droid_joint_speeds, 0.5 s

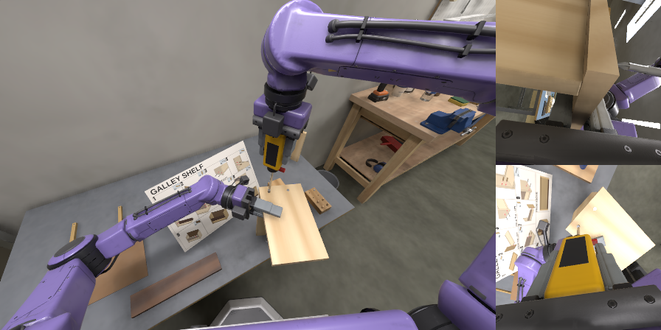R joints 147 30 63 101 -8 -108 -51, 414 -90 484, 0 0 -100, -58 -81 0, 46. L joints 49 32 112 106 -22 -60 -156, 346 -101 317, -44 -90 0, 0 0 100, 19. Torso joints 826. Base. Camera 129 -6 761, 67 -5 -74, -8 -100 0

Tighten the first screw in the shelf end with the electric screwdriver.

[-0.04, 0.01, -0.01, 0.05, -0.08, 0.08, -0.02, 0.62, 0.00, -0.01, 0.00, -0.02, 0.01, -0.01, 0.00, 1.00, -0.001, 0.000, 0.000, 0.000]
